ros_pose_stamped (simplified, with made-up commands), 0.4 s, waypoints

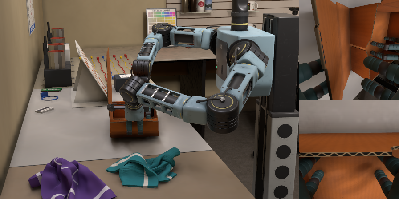R 415 -90 16, 0 0 -100, 0 100 0, 87, tips 19 -52 131, 19 51 131, -19 52 131, -19 -52 131. L 449 141 77, -3 -67 -74, -3 -74 67, 37, tips 19 26 111, 19 -27 111, -19 -27 111, -19 26 111. Base. Camera 458 1659 575, -4 -96 -26, -100 4 -2
right_pose: {position: {x: 0.4153, y: -0.0902, z: 0.0162}, orientation: {x: 0.002, y: -1.000, z: 0.000, w: 0.001}}
right_gripper: {position: 0.0870}
right_thumb: {thumb_x: 0.0186, thumb_y: -0.0518, thumb_z: 0.1314}
right_index: {index_x: 0.0186, index_y: 0.0514, index_z: 0.1312}
right_middle: {middle_x: -0.0186, middle_y: 0.0516, middle_z: 0.1311}
right_ring: {ring_x: -0.0186, ring_y: -0.0518, ring_z: 0.1312}
left_pose: {position: {x: 0.4493, y: 0.1408, z: 0.0765}, orientation: {x: 0.934, y: -0.020, z: -0.006, w: 0.357}}
left_gripper: {position: 0.0369}
left_thumb: {thumb_x: 0.0186, thumb_y: 0.0264, thumb_z: 0.1109}
left_index: {index_x: 0.0186, index_y: -0.0267, index_z: 0.1109}
left_middle: {middle_x: -0.0186, middle_y: -0.0266, middle_z: 0.1109}
left_ring: {ring_x: -0.0186, ring_y: 0.0260, ring_z: 0.1106}
base: {forward: 0.0000, left: 0.0000, turn_left: 0.000}

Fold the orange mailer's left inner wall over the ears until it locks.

right_pose: {position: {x: 0.4148, y: -0.0908, z: 0.0057}, orientation: {x: 0.002, y: -1.000, z: 0.000, w: 0.001}}
right_gripper: {position: 0.0863}
right_thumb: {thumb_x: 0.0196, thumb_y: -0.0491, thumb_z: 0.1319}
right_index: {index_x: 0.0186, index_y: 0.0529, index_z: 0.1315}
right_middle: {middle_x: -0.0186, middle_y: 0.0502, middle_z: 0.1315}
right_ring: {ring_x: -0.0186, ring_y: -0.0489, ring_z: 0.1319}
left_pose: {position: {x: 0.4428, y: 0.0673, z: 0.1312}, orientation: {x: 0.884, y: 0.001, z: -0.001, w: 0.467}}
left_gripper: {position: 0.0363}
left_thumb: {thumb_x: 0.0186, thumb_y: 0.0261, thumb_z: 0.1110}
left_index: {index_x: 0.0186, index_y: -0.0264, index_z: 0.1106}
left_middle: {middle_x: -0.0186, middle_y: -0.0265, middle_z: 0.1109}
left_ring: {ring_x: -0.0186, ring_y: 0.0262, ring_z: 0.1107}
